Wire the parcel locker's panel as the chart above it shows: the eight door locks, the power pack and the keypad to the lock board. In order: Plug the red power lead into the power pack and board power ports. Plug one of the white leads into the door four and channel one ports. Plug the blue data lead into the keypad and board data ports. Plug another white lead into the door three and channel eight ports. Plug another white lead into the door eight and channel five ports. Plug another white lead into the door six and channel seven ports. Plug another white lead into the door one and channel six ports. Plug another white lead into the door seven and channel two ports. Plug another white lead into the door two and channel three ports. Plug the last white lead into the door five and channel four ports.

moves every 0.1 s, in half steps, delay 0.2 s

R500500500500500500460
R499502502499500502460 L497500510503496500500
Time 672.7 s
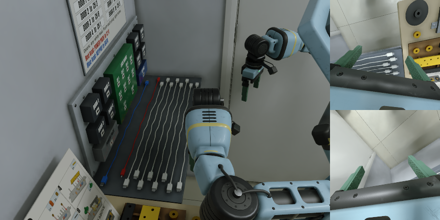C536 R581679520500600500441500420110e654636541 L522672419501600499441500419110e524628343

R495506504499498504460 L493498527506488502500
R489512509500496510460 L487496552512478504500
R485518514499496514460 L480494576521468505500
R481522516499496519466 L475490596526460504500
R477526518499494522500 L471486609530454502500
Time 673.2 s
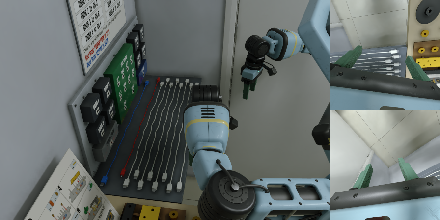C536 R579680521495600500442497419059e655637542 L520671427499600506451505413110e524627346

R477528518498492523500 L470482614533450499500e498490560
R477526518498492523500 L470480614534450497500
R479526519499494522500 L471476609533452495500
R479526519501494523500 L473474606533452489500
R477524518500494524500 L472470603533452485500
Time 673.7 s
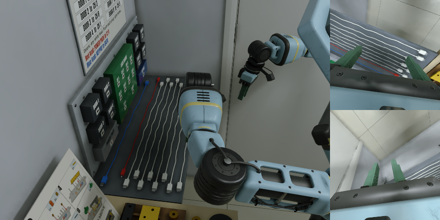C536 R573688526475597498449485415032e661643544 L512667457490595531493531405110e523626361

R480524518501494523500 L473466599536454481500
R483526517501494523500 L475466590536456477500
R482524514501494523500 L475464586534458473500
R484522516501494523500 L476460578533460467500
R484522516502494524500 L477460572535460466500
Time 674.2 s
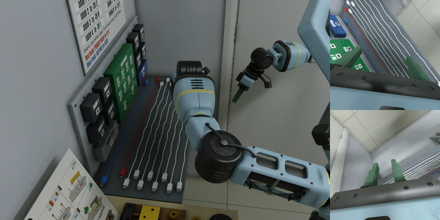C536 R568695532455589496458475413032e668650545 L505659483488583554539554425110e524628377

R486524517502496524500 L477460567535462461500
R485522514504496522500e520514500 L478456561535466459500
R488522513504496522500 L477456552534470456500
R489520512504496522500 L476456547535472454500
R492522511504496522500 L478458541535474451500
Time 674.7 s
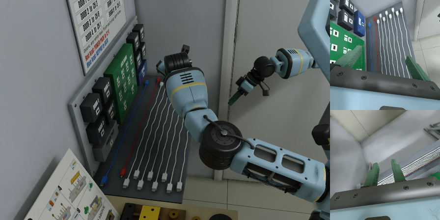C536 R563701536437578496468470410032e674655545 L499648502493567574579549463110e527630390

R492520514504496522500 L480460535536476450500
R493518513504498522500 L479460529537480448500
R495516511505498521500 L480460525536482447500
R496516509505498521500 L481460523537484445500
R499516509505498521500 L483462520539486446500
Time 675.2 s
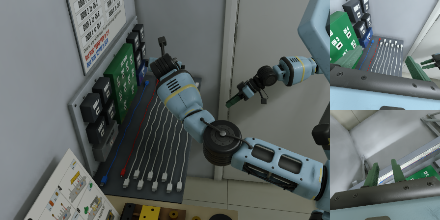C536 R561706539423564496478468408032e680661544 L493636512501540591599511494110e530635397

R499516509505498521500 L484466516539488446500
R500514510506498519500 L487466515539490446500
R501512508504500518500 L489470515537492445500
R504512508504500518500 L492472514539494446500
R504510508506498516500 L495474511539496446500
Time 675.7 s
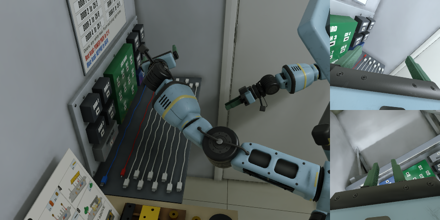C536 R561710542413548498486470406032e684666543 L489626517502505600592460501110e531643401

R504508508506498516500 L496478509539498446500
R505508506506500516500 L498480506539498446500
R507506507507500515500 L500484503537498448500
R506504505506500512500 L503488500538500451500
R506504505506502512500 L502492497538502451500
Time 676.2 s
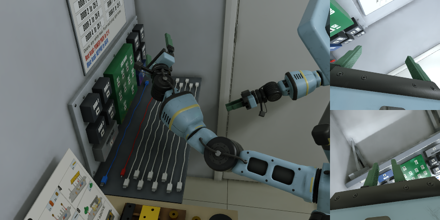C536 R562713544406535499491472404032e687672540 L488620519492471596560422482110e534654405

R508504503506502512500 L503498492536502450500
R509502504506504512500 L504504488535502451500
R508500503506504512500 L507512483533504455500
R510500503506504509500 L511518481533506457500
R510498503506506509500 L515524476533506457500
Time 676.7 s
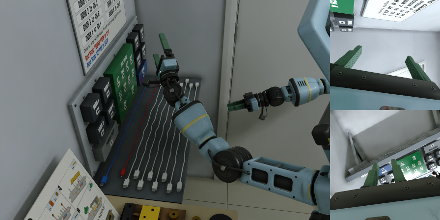C536 R564714545403524503492477403032e692681536 L489619517474449582519414453110e542670411

R512498501506506509500 L520532472529508459500
R513498499509506509500 L525542466527510463500
R513496499509508509500 L529550459525510466500
R514496498507508507500 L534558456521512468500
R517494497505510506500 L538560454519514470500
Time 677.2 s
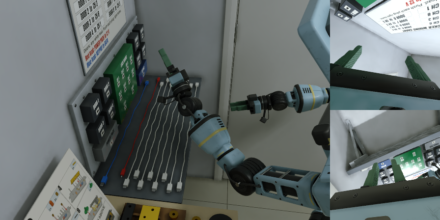C536 R567714545402516509488483402032e696691529 L494628509459441570484429431110e557688414

R517494497507510507500 L543562450517514470500
R520494497507510507500 L547566448513514472500
R522492496506512505500 L549568446510516473500
R524490495506514505500 L550568445510516473500
R524490495506514505500 L549566442507514473500
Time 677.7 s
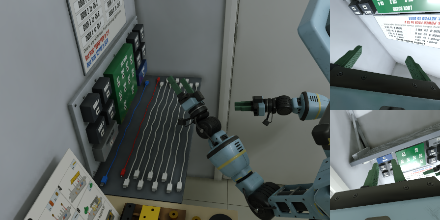C536 R573712545402509519480488403032e701702518 L505645495450445567456449426110e572708405

R526490494506514505500 L548568441504512471500
R529488494505514504500e514530446 L544570438501510471500
R529486494505514504500e513528445 L540570438500510473500
R530484492505516504500e509530440 L531572436498508472500
R533486492506518502500e506530433 L527572435497506470500
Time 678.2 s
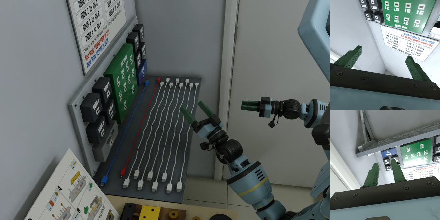C536 R580709543405505531468493405032e705712503 L517664478444457571436468430110e587722386

R533484492506518502500e505526432 L523572433497504470500
R533482492506516502500e503522434 L522572432495504469500
R536482491504516501500 L520572431493502468500
R539480491503518500500 L519570430491500469500
R536480491503518500500 L518564434491498471500e552498441
